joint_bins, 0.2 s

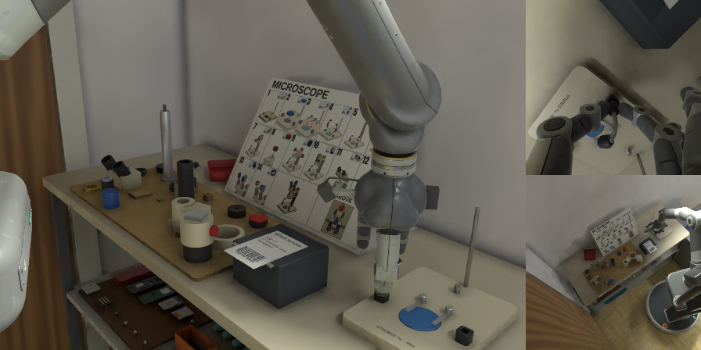R joints 7 43 13 98 -20 43 -61, 644 51 61, 5 7 -100, 51 86 8, 10, tips 0 -17 176, 30 100 174, 0 16 178, -30 95 176. Torso joints 730. Base. Camera 225 -547 473, 33 88 -34, 94 -35 1

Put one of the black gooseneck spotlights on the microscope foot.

128 129 128 128 128 127 128 0 128 128 128 128 128 128 128 128 128 128 128 128 128 128 128 128
